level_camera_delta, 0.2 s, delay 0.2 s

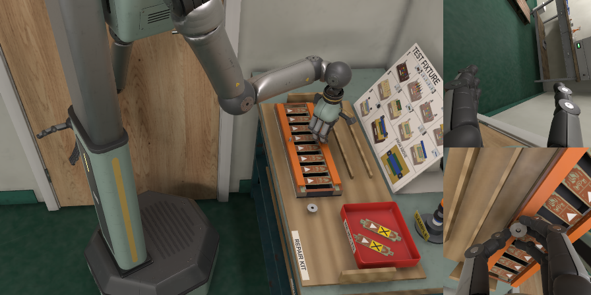R 356 996 1048, 0 100 -1, -73 0 -68, 24, tips 0 -19 144, 23 12 145, 0 23 147, -23 1 140. L -564 1190 1151, -64 47 -60, -63 -77 7, 126, tips 0 76 145, 23 -74 147, 0 -74 147, -23 -74 147. Base. Camera 1845, 2 71 70, 100 -3 0

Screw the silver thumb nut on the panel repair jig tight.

R499497501500502500516t500489500i500517501m500510499r500520504 L500500500 B500500500
